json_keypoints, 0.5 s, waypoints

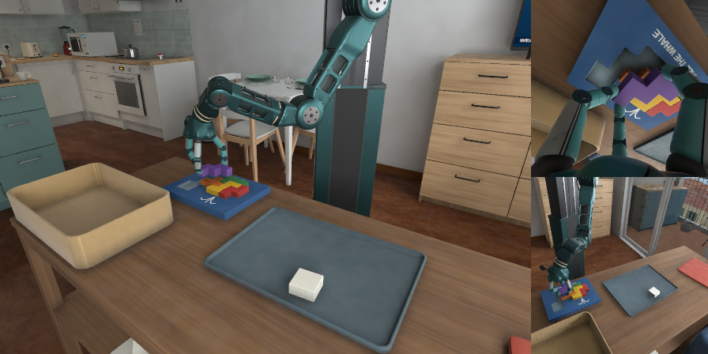R 235 -474 84, 4 -7 -100, 39 92 -5, 57, tips 0 -11 153, 64 37 152, -23 13 153. Base. Camera 1151 -173 475, -90 -10 -42, -10 99 -2
{"arm": {"points": [230.5, -465.6, 203.5, 220.4, -509.4, 85.8, 250.5, -438.7, 82.1], "thumb": [0.0, -10.6, 152.7], "index": [63.6, 36.7, 152.0], "middle": [-22.7, 13.1, 152.9]}, "base": [0.0, 0.0, 0.000]}

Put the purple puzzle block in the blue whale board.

{"arm": {"points": [206.4, -491.7, 187.9, 194.8, -519.7, 67.7, 221.9, -463.7, 68.1], "thumb": [0.0, -9.4, 152.4], "index": [46.3, 26.1, 153.9], "middle": [-12.0, 7.3, 148.3]}, "base": [0.3, 0.0, 0.000]}
